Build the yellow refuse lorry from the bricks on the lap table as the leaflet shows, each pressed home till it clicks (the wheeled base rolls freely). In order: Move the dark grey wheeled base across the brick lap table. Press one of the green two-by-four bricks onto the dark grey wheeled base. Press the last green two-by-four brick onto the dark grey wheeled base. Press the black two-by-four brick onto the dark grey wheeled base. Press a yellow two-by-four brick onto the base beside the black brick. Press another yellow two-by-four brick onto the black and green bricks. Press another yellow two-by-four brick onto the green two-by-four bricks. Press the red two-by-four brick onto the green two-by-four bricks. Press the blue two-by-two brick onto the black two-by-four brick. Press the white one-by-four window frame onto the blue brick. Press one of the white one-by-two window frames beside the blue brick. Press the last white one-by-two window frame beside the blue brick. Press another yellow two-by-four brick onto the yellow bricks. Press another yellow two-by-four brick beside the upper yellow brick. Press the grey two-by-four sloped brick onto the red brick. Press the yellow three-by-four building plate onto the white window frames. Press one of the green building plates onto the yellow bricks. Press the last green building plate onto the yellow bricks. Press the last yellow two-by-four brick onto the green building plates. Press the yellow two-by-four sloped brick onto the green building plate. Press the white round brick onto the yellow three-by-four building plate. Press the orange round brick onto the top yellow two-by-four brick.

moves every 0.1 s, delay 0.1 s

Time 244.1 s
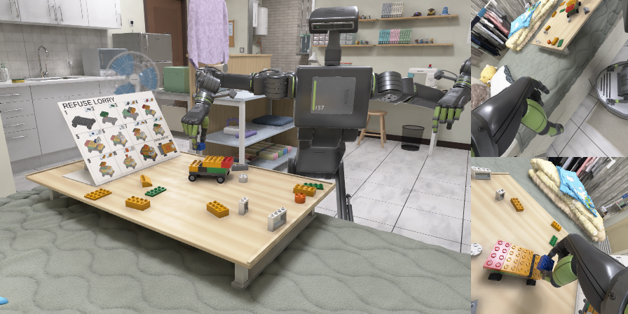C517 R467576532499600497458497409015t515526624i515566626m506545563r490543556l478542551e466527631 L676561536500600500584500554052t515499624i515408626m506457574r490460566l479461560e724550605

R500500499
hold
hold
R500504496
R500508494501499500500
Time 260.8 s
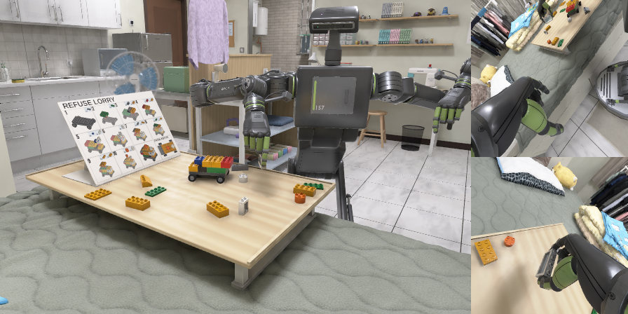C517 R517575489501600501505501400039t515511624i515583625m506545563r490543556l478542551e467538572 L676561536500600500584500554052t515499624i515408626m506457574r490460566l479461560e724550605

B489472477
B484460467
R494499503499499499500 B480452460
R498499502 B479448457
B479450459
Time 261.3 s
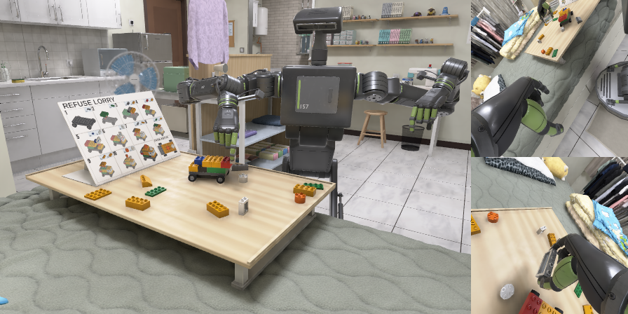C517 R491575506502600500496501400039t515511624i515583625m506545563r490543556l478542551e449538594 L653561537500600500589500546052t515499624i515408626m506457574r490460566l479461560e708550602

B482457464
B487467472
B493480483
hold
hold
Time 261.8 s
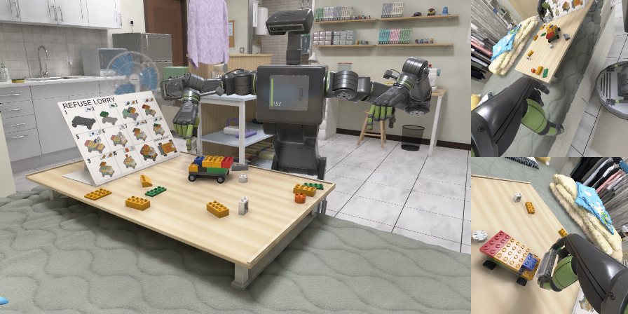C517 R460575532502600499484500401039t515511624i515583625m506545563r490543556l478542551e429538623 L625560543500600499594500535052t515499624i515408626m506457574r490460566l479461560e687550600

hold
hold
hold
Rt502521497
hold
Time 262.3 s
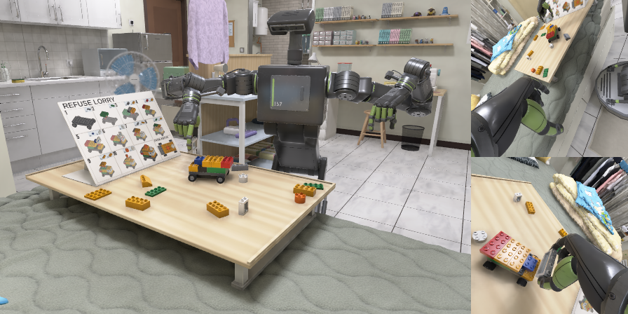C517 R461575531502600500484500401039t515511624i515583625m506545563r490543556l478542551e429538623 L626561542500600500594500535052t515499624i515408626m506457574r490460566l479461560e687550600

hold
R500507500 L491491498
R499513500500501500500 L478484497501501501500t500494500i500505500
R498510501 L463487495503502501500t500488500i500511500
L452493494504501501500t500489500i500511500
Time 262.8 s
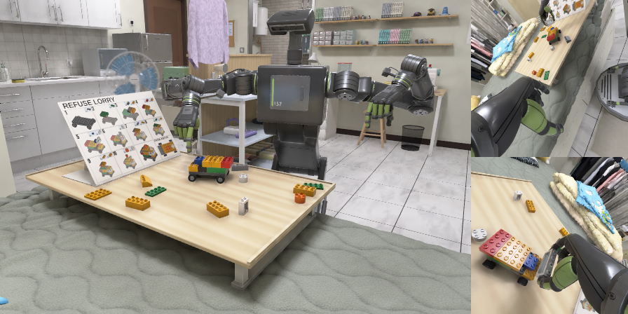C517 R461578531502600500484500401039t515510624i515583625m506545563r490543556l478542551e429539623 L622558542499600500594500534050t515497624i515409626m506457574r490460566l479461560e688547595

L447500493504501501500t500489500i500511500
L446504493503502502500t500490500i500512500
L446506493503502502500t500491500i500512500
L446506494503502502500t500491500i500513500
L446506494503501502500t500490500i500506500
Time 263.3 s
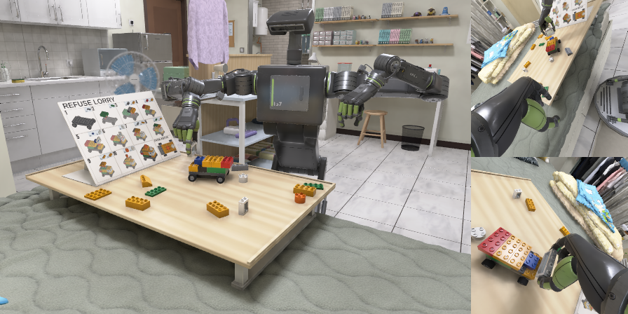C517 R460579531502600500484500401039t515510624i515583625m506545563r490543556l478542551e429539623 L593558539498600508595499531022t515480625i515428626m506457574r490460566l479461560e684530570

L446506493503501502500t500491500i500506500e467471452
L446506493504501502500t500493498i501510497r500500499l500500499
L447505493503502502500t500497500i500503500r499500500l501500500
L447506493503502502500t500491497i501509497m500500499r500500499l500500499
L447506493503501503500t499500501i499497501m500500501r500500501l500500501
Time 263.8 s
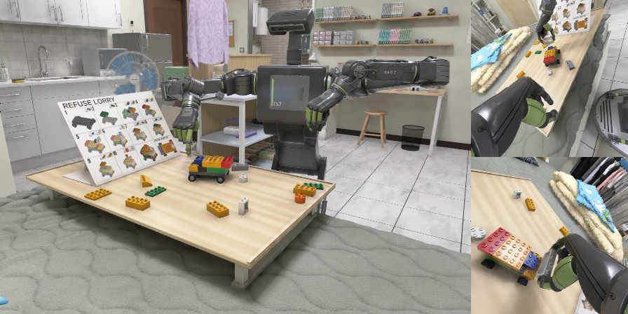C517 R460579531502600500484500401039t515510624i515583625m506545563r490543556l478542551e429539623 L563561536497599516596499527004t515468624i516441624m506457574r490460565l479461559e664516543

L446506493503501502500t500502501m500500501e449490469
L447506493503501502500e448492474
L447506493503501502500e449497478
L447505493503501502500e448503481
L447505492503502502500e449505485
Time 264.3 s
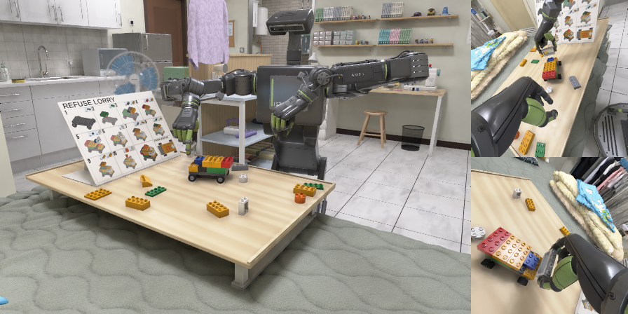C517 R460579531502600500484500401039t515510624i515583625m506545563r490543556l478542551e429539623 L537564533495597523597499524005t515468625i515439625m506457575r490460566l478461560e636512527

R501499500 L447506492503502502500
L447506492503501502500
L448505492503501502500
L449506492503501501500
L449507493503501501500e446517504
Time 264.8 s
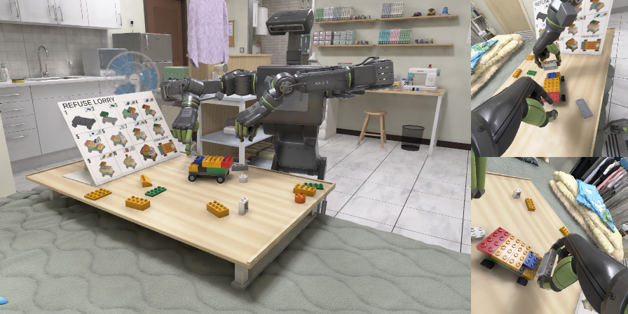C517 R460579531502600500484500401039t515510624i515583625m506545563r490543556l478542551e429539623 L504568530494595531598499520006t515468625i515439625m506457575r490460566l478461560e606518522

L452512493502501502500e450517508
L457516493502501502500
L471518495
L485516497500500501500
L495510497500500501500
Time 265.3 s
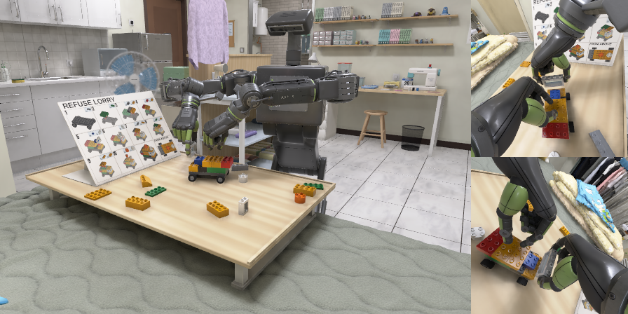C517 R460579531502600500484500401039t515510624i515583625m506545563r490543556l478542551e429539623 L479575527494593537598499518006t515468625i515439625m506457575r490460566l478461560e581528526

hold
hold
hold
hold
hold
hold
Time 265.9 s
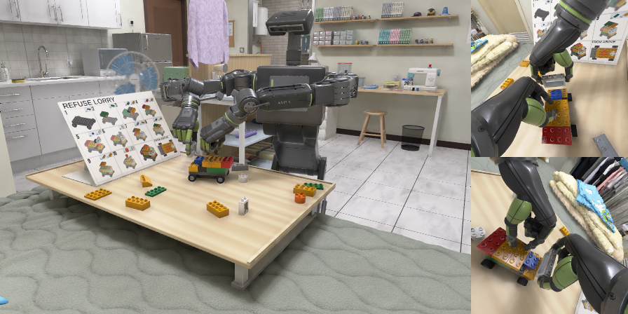C517 R460579531502600500484500401039t515510624i515583625m506545563r490543556l478542551e429539623 L477578526493593537598500518006t515468625i515439625m506457575r490460566l478461560e579530527

hold
hold
R502498501 L502498500
R503498502
R502498501
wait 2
R502506500500499501500 L500504503500501500500
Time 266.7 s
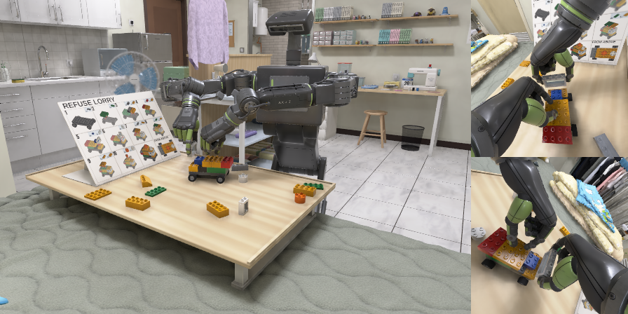C517 R460579531502600500484500401039t515510624i515583625m506545563r490543556l478542551e429539623 L477578526493593537598500518006t515468625i515439625m506457575r490460566l478461560e579530526

R502512500 L499510505
R502513500 L499511504
R502510500500500501500 L500508502
R502505500 L501505501
hold
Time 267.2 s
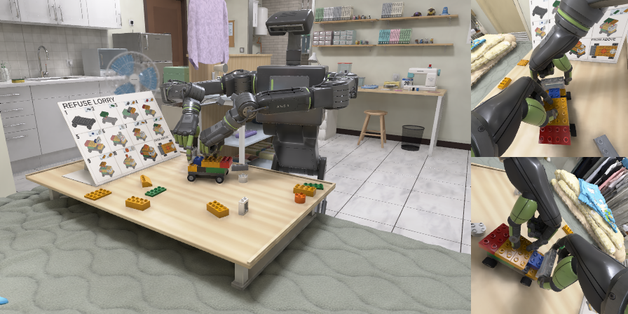C517 R461585531500600500484500401039t515510624i515583625m506545563r490543556l478542551e429541623 L477581527493593537598500517004t516467624i515439625m506457575r490460566l478461560e578532527

Lt498502500
hold
Lt497502500
hold
hold
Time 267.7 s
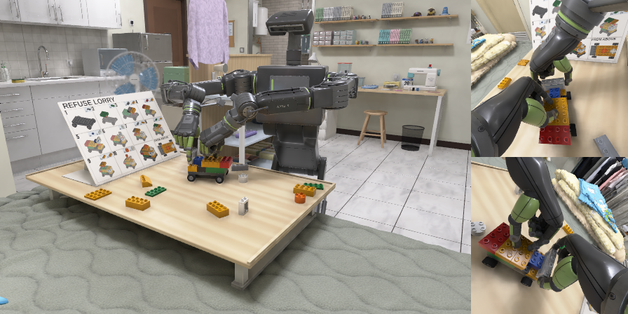C517 R461585531500600500484500401039t515510624i515583625m506545563r490543556l478542551e429541623 L476582527494593537599500517005t517467624i515439625m506457575r490460566l478461560e578533527

R501499501 Lt497502501
Lt496502501
R501500501500500498500
R500500500500500496500
R499500500500500496500
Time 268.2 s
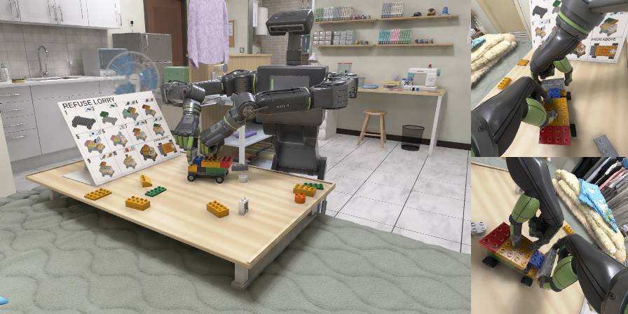C517 R461585531501600500485500401039t515510624i515583625m506545563r490543556l478542551e429541623 L476581527493593537599500517005t516468624i515439625m506457575r490460566l478461560e578533527

R500500500500500497500 L502505501t496502501
R501501500
R501501501
R501502501
R501504501 Lt496502500
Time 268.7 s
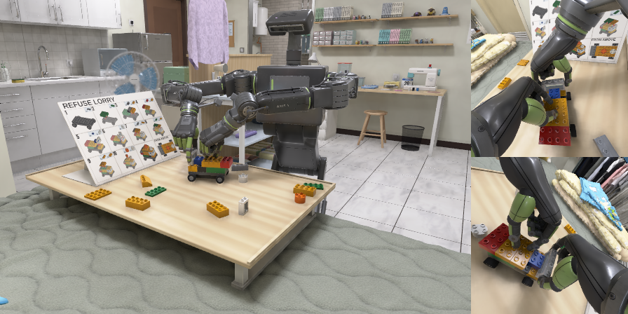C517 R461586531506600500485501401039t515511624i515583625m506545563r490543556l478542551e429542624 L477581527493593537599500517005t515468625i515439625m506457575r490460566l478461560e578533527

R501505501
R501506502
R500507502
hold
Lt496502499
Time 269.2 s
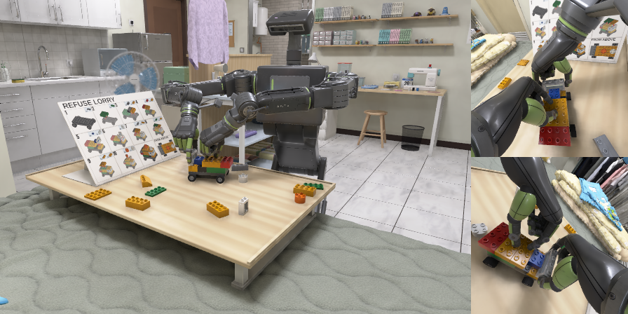C517 R461587531506600499485500401039t515511624i515583625m506545563r490543556l478542551e429542625 L477581527493593537599500517006t515468625i515439625m506457575r490460566l478461560e578533527

hold
hold
hold
hold
Rt501530495i503469494 Lt496501501
Rt502534493i504465492 Li500498500
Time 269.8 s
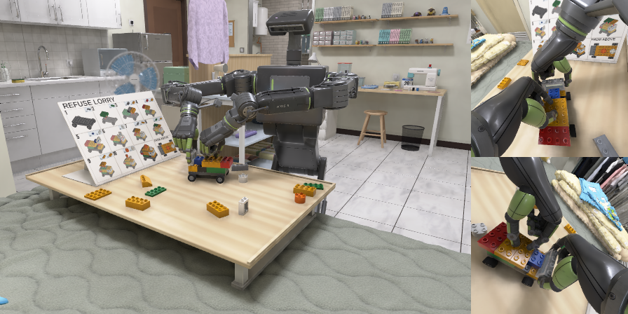C517 R460587531506600499485500401039t515511624i515583625m506545563r490543556l478542551e429542625 L477581527494593537599500517006t515468624i515439625m506457575r490460566l478461560e578533527

Rt502535493
Li500499500
Ri503465492
hold
R502507501
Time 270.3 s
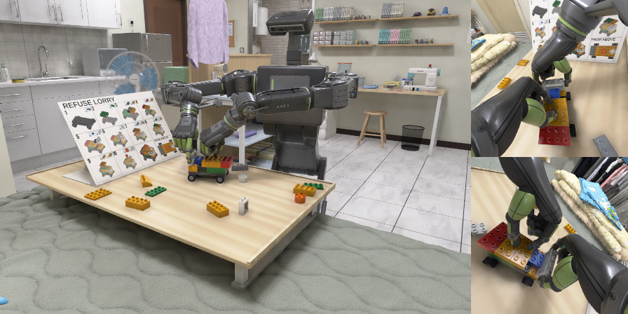C517 R460587531506600499484500401038t515511624i516583625m506545563r490543556l478542551e429542625 L477581527494593537599500517006t515468624i516438625m506457575r490460566l478461560e578533527

R503508501 L502506500
R503509501
R502508501 L502507501
Lt496502501
L501507500
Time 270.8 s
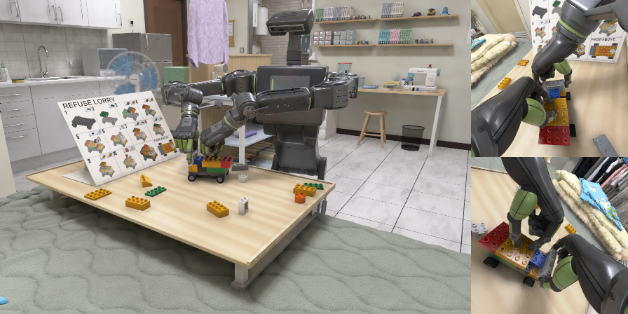C517 R461587531506600499484500401038t514511624i515583625m506545563r490543556l478542551e429542625 L477581527493593537598500517005t515468624i516438625m506457575r490460566l478461560e578533527

hold
Lt496503500
hold
hold
hold
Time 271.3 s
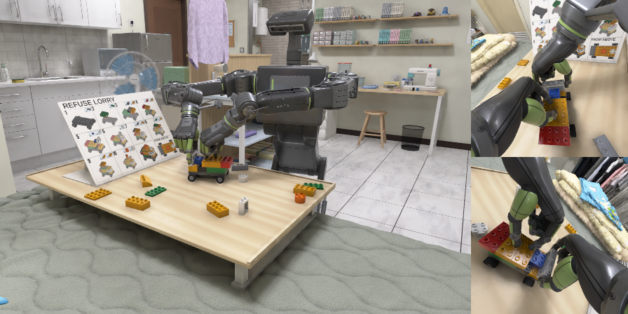C517 R461587531506600499484500401038t514511624i515583625m506545563r490543556l478542551e429542625 L477581527493593537598500517006t515468624i516438625m506457575r490460566l478461560e578533527

R501505502t502527496i503473496
R500502502500500500500t501509500i501491500
R500500501t500499500i500501500
R501499501t500496500i500502500 L502506501
Rt500495500i500504500 L502503501
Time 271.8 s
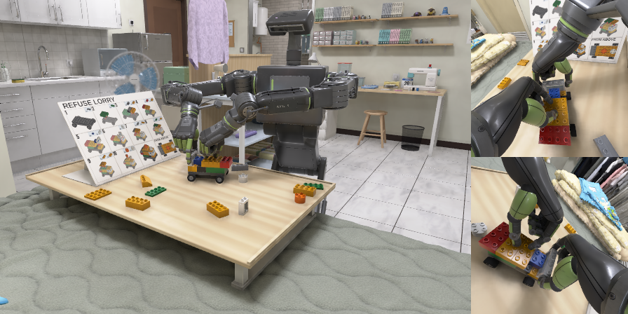C517 R461587531506600499484500401041t514509624i514585625m506545563r490543556l478542551e429542625 L476581527494593537598500517006t515468624i516438625m506457575r490460566l478461560e578533527

Rt500490500i500508500m500499505r500498504l500499501 L503498502
Rt500493500m500500506r500499503l501498505 L502492502t499501500
R501495501t501497500i501503500m500500506r500498507l500499504 L502488501t501500500
R501485501m500500506r500499504l500499503e500500500 L502480500t503498500e500487500
R501475501i500499500m500499505r500500504l500500502e499489499 L501473500
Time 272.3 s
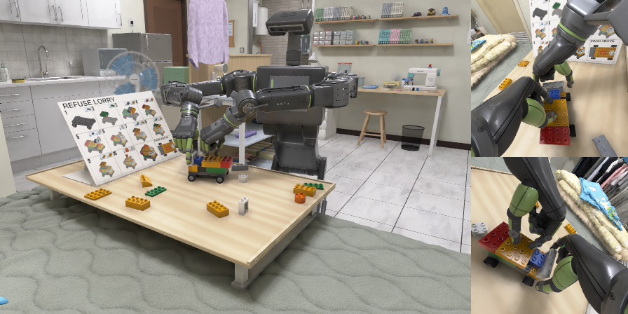C517 R461586531506600499484500401053t515501624i515593625m506545570r490541561l478540555e429542625 L477579528494593537599500517007t512470625i516438625m506457575r490460566l478461560e578531527

R502473501r500500502 L501472501t502499500
R501477501r500500502l501500502 L501477501
R502487500r500500502 L501486500
Rr500500502l500500502
Rr500499501 L501499501
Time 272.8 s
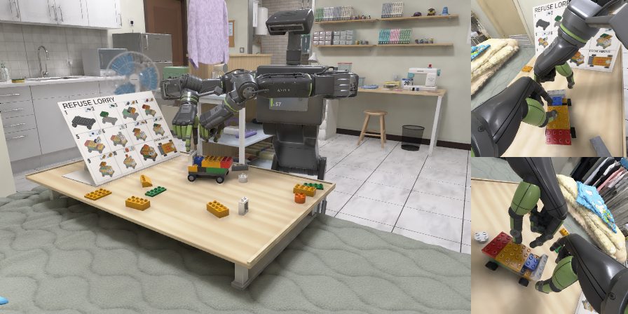C517 R461576531506600499484500401052t515501624i515592625m506544574r490541565l479540558e429538624 L477568527494593537599500517006t515468625i516438625m506457575r490460566l478461560e578525527

hold
Rl501499501
Rt500499500i501502500m500500504
Rt500495500i504506500m499502521
Rt500490499i506511499m498522542
Rt500489499i506510499m500555544
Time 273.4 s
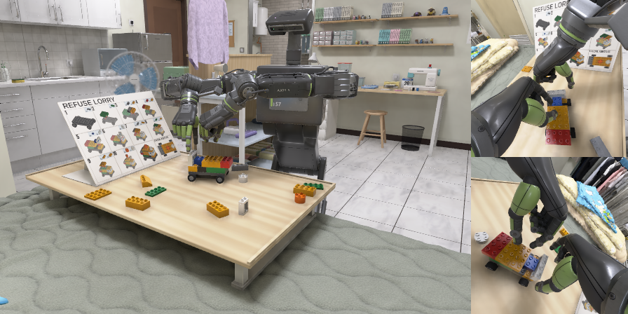C517 R461576531506600499484500401057t515498624i517597625m506543589r490540566l479539560e429538624 L477568528494593537599500517006t515468625i516438625m506457575r490460566l478461560e578525527

Rt500492499i505507499m501553527
Rt500496499m502536508
Rm501516500
hold
Rm500504499
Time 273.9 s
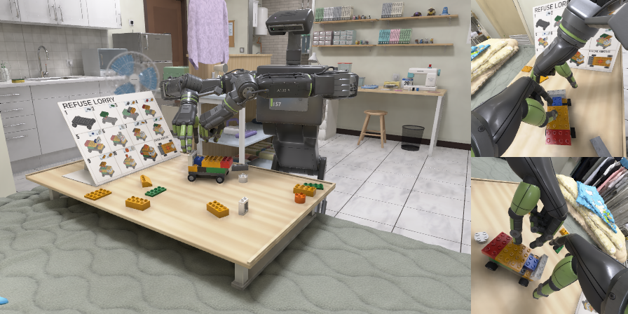C517 R461576531506600499484500401096t515488623i523606624m506604626r490540566l479539560e429538624 L477568528494593537599500517006t515468625i516438625m506457575r490460566l478461560e578525527

hold
hold
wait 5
R496487505500499500500 L514495502499499500500
R490475510t500510501i500492501m500494500 L527492504498499500500
R483467518500499500500t500517501i500485501m500488500 L541492505497499500500e541485489
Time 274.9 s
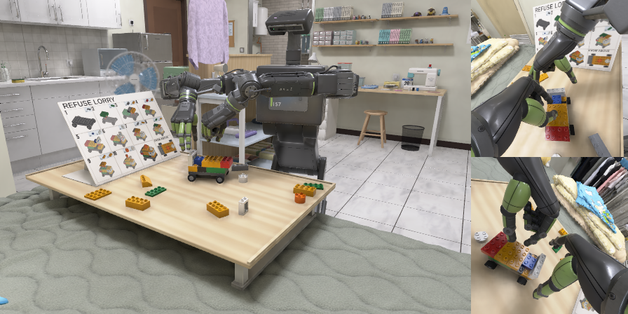C517 R459572533506600499485500401096t515488623i523606624m506606625r490540566l479539560e429537625 L480567528493593536598500518006t515468625i516438625m506457575r490460566l478461560e581524526

R476465525500498501500t500516501i500486501m500488500 L549494506497499500500e548482491
R471466529500498501500t500513500i500488500m500488500 L553495507497498499500e551485494
R469469530t500514500i500488500m500488500 L554497508497498499500e551488498
R467470531501498500500t500513500i500489500m500488500 L553497507497499499500
R467471531501497501500t500512500i500489500m500488500 L553497506496499498500
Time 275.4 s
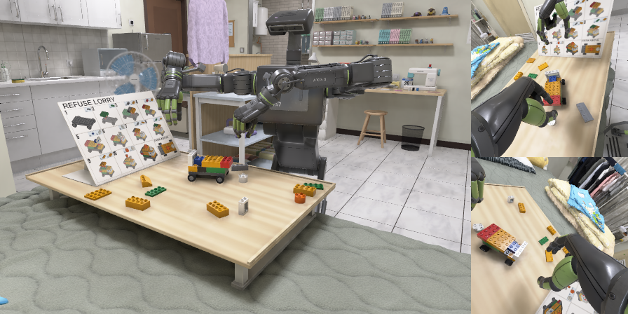C517 R444555547505600499488500401056t515513624i523583626m506586625r490540566l479539560e428532639 L507565531493595529598501521006t515468625i516438625m506457575r490460566l478461560e608515522

R467471531500498501500t500508500i500489500m500488500 L554497506496499498500
R468472531500498501500t500502500i500495500m500490500 L554497507497498499500e550494512
R468472531501498501500t500502500i500496500m500495500 L554497507497498499500e550496516
R468471531501498501500i500497500m500499500 L554497507497499498500e550500519
R468471531500498500500t501512497i500492498m500495498r500501498l500501498 L554498506497499498500
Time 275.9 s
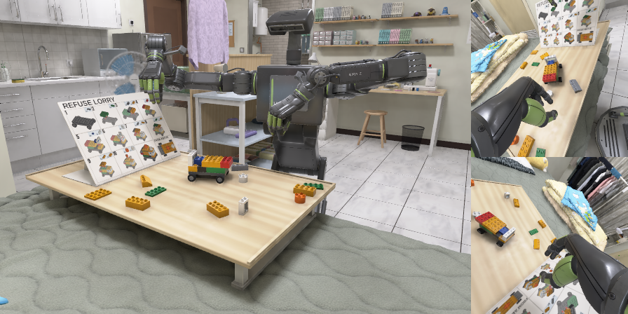C517 R425540564504600500492500400034t515522624i523571626m506571625r490540566l479539560e429529652 L536564534493597522597501524006t515468625i516438625m506457575r490460566l478461560e637512527

R467471531500498500500t500504499i500498499m500497499r500501500l500500499 L553497506496499498500
R467472531501498501500t500498500i500502500m500500501r500500501 L554497506496499498500
R467473531501498501500m500502501l500500501 L554497506497498498500
R466481532501498501500t500496501 L554497506497498498500
R464490533500498502500 L554497506496499498500
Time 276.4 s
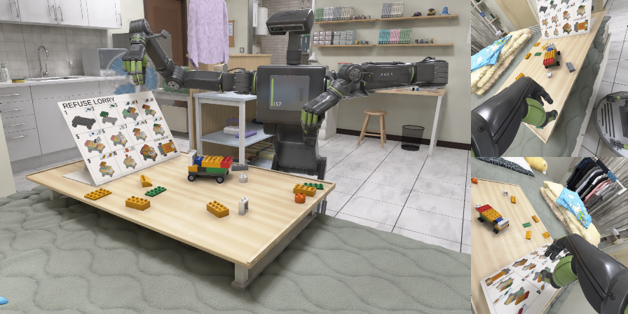C517 R406525581503600500496500400031t515524624i523569625m506570625r490540566l479539559e429527653 L566563537495599515596501528006t515468625i516438625m506457575r490460566l478461560e664518543

R462495534500498502500 L554498506497499498500
R461498535501498501500 L554498506497499498500
R462502534501497501500 L554497505497499498500
R464508532 L554497505497498498500
R471521525501498501500 L554498505497498498500e513533551
